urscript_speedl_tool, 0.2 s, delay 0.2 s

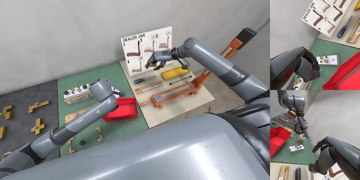R 102 481 437, -40 92 5, -91 -40 11, 24, tips 16 19 123, 26 73 125, 6 44 75, -13 40 67. L -168 546 303, -21 98 -3, 7 -1 -100, 19, tips 17 -29 123, 25 -65 124, 6 -64 125, -14 -43 56. Base. Camera 717, 0 87 50, 100 0 0

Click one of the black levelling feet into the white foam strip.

speedl(in_tool([0.000, 0.000, 0.000, 0.00, 0.00, 0.00]), a=5) # right
rq_move(193) # right
set_thumb([0.000, 0.000, 0.000]) # right
set_index([0.000, 0.000, 0.000]) # right
set_middle([0.000, 0.000, 0.000]) # right
set_ring([0.000, 0.000, 0.000]) # right
speedl(in_tool([0.078, -0.081, 0.084, 0.02, 0.02, 0.12]), a=5) # left
rq_move(243) # left
set_thumb([0.000, 0.000, 0.000]) # left
set_index([0.000, 0.000, 0.000]) # left
set_middle([0.000, 0.000, 0.000]) # left
set_ring([0.000, 0.000, 0.000]) # left
set_base([0.000, 0.000, 0.00])
